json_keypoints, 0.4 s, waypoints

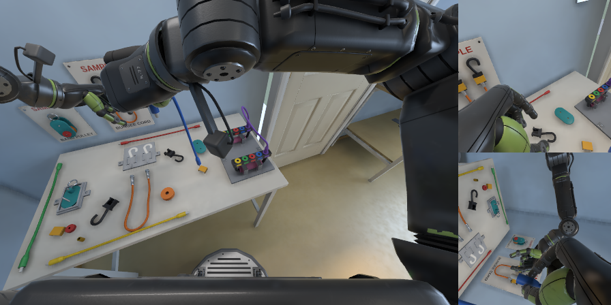R 367 156 1221, 75 26 -61, -33 94 0, 4, tips 17 33 124, 17 58 126, 7 45 63, -10 43 56, -22 42 51. L 470 307 1111, 5 -50 -86, -100 -9 -1, 22, tips 15 -21 124, 15 -72 125, 7 -44 74, -10 -40 66, -22 -39 60. Base. Head 0 50. Camera 99 1 1387, 64 0 -77, 0 -100 0
{"right": {"points": [276.9, 124.4, 1294.7, 370.6, 144.8, 1221.6, 362.7, 167.0, 1221.4], "thumb": [17.5, 32.8, 124.2], "index": [16.5, 57.9, 125.7], "middle": [6.8, 45.1, 63.1], "ring": [-10.1, 43.1, 55.6], "little": [-21.9, 41.9, 51.1]}, "left": {"points": [463.2, 367.4, 1214.6, 448.6, 305.3, 1110.8, 490.5, 309.2, 1111.1], "thumb": [14.9, -21.0, 123.9], "index": [15.0, -72.5, 125.2], "middle": [6.7, -43.7, 73.8], "ring": [-9.9, -40.4, 66.3], "little": [-21.5, -38.7, 59.5]}, "base": [0.0, 0.0, 0.000], "head": [0.001, 0.872]}

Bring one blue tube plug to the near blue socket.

{"right": {"points": [276.8, 125.0, 1294.7, 369.9, 147.0, 1221.6, 363.2, 165.8, 1221.4], "thumb": [17.4, 44.5, 120.5], "index": [17.9, 46.2, 122.1], "ring": [-10.3, 43.4, 55.3], "little": [-21.0, 41.1, 52.0]}, "left": {"points": [463.0, 367.9, 1214.4, 448.5, 305.7, 1110.7, 490.5, 309.6, 1111.0], "thumb": [14.6, -20.3, 124.5], "index": [15.2, -72.9, 125.4], "middle": [6.6, -43.1, 73.6], "ring": [-10.0, -40.4, 66.4], "little": [-21.3, -38.7, 59.5]}, "base": [-37.5, -23.9, -0.159]}
